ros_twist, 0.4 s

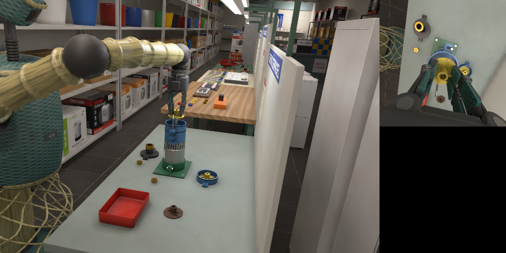R 616 277 1014, 0 0 -100, 99 14 0, 32. Base. Camera 1057 -873 1359, -30 90 -32, 94 33 7

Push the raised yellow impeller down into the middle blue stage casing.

twist: {linear: {x: 0.000, y: 0.000, z: -0.100}, angular: {x: 0.00, y: 0.00, z: 0.00}}
gripper: {position: 0.032}
cmd_vel: {linear: {x: 0.000, y: 0.000}, angular: {z: 0.000}}
